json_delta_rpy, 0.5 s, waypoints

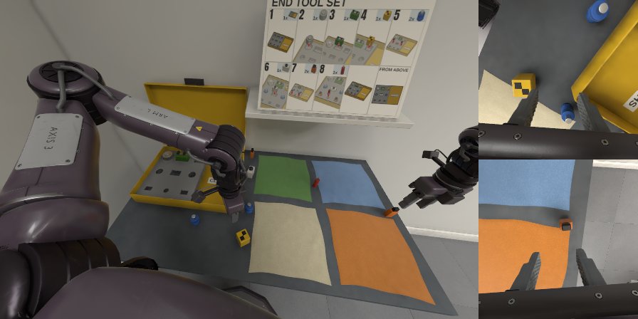R 589 -399 133, 0 0 -100, 38 -92 0, 50. L 358 151 112, 0 1 -100, 74 68 0, 55. Base. Head 22 45. Camera 131 30 608, 65 26 -71, 37 -93 0

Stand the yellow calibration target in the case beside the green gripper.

{"right": {"position": {"x": 0.1, "y": -0.6, "z": 0.0}}, "left": {"position": {"x": -39.0, "y": -61.2, "z": -13.4}, "rotation": {"roll": -0.4, "pitch": 0.0, "yaw": 4.2}}}
